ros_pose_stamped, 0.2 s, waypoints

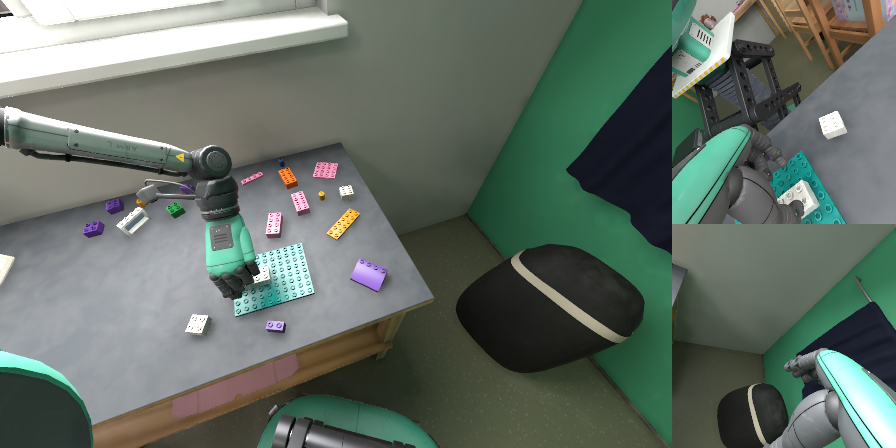R 396 -339 377, 0 0 -100, 100 0 0, 96, tips 15 -12 123, 21 106 124, 4 106 125, -13 107 122, -28 104 102. L 349 268 53, 0 0 -100, 92 39 0, 27, tips 15 -18 124, 15 -75 125, 7 -44 74, -10 -40 66, -21 -39 59. Base. Head 12 40. Camera 177 18 504, 59 16 -79, 20 -98 -5
right_pose: {position: {x: 0.3960, y: -0.3391, z: 0.3767}, orientation: {x: -0.707, y: -0.707, z: 0.000, w: 0.002}}
right_gripper: {position: 0.0960}
right_thumb: {thumb_x: 0.0149, thumb_y: -0.0120, thumb_z: 0.1231}
right_index: {index_x: 0.0211, index_y: 0.1056, index_z: 0.1242}
right_middle: {middle_x: 0.0040, middle_y: 0.1063, middle_z: 0.1253}
right_ring: {ring_x: -0.0125, ring_y: 0.1067, ring_z: 0.1216}
right_little: {little_x: -0.0282, little_y: 0.1044, little_z: 0.1022}
left_pose: {position: {x: 0.3492, y: 0.2676, z: 0.0526}, orientation: {x: -0.551, y: -0.835, z: 0.001, w: 0.001}}
left_gripper: {position: 0.0266}
left_thumb: {thumb_x: 0.0149, thumb_y: -0.0182, thumb_z: 0.1239}
left_index: {index_x: 0.0152, index_y: -0.0754, index_z: 0.1251}
left_middle: {middle_x: 0.0065, middle_y: -0.0440, middle_z: 0.0739}
left_ring: {ring_x: -0.0096, ring_y: -0.0405, ring_z: 0.0663}
left_little: {little_x: -0.0214, little_y: -0.0386, little_z: 0.0594}
base: {forward: 0.0000, left: 0.0000, turn_left: 0.000}
head: {pan: 0.210, tilt: 0.697}

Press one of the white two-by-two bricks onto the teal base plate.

right_pose: {position: {x: 0.3958, y: -0.3388, z: 0.3768}, orientation: {x: -0.708, y: -0.707, z: 0.000, w: 0.001}}
left_pose: {position: {x: 0.3134, y: 0.2906, z: 0.0677}, orientation: {x: -0.602, y: -0.799, z: 0.005, w: 0.004}}
left_gripper: {position: 0.0269}
left_thumb: {thumb_x: 0.0151, thumb_y: -0.0183, thumb_z: 0.1239}
left_index: {index_x: 0.0152, index_y: -0.0755, index_z: 0.1251}
left_middle: {middle_x: 0.0065, middle_y: -0.0438, middle_z: 0.0735}
left_ring: {ring_x: -0.0096, ring_y: -0.0405, ring_z: 0.0664}
left_little: {little_x: -0.0212, little_y: -0.0386, little_z: 0.0594}
base: {forward: 0.0000, left: -0.0001, turn_left: 0.000}
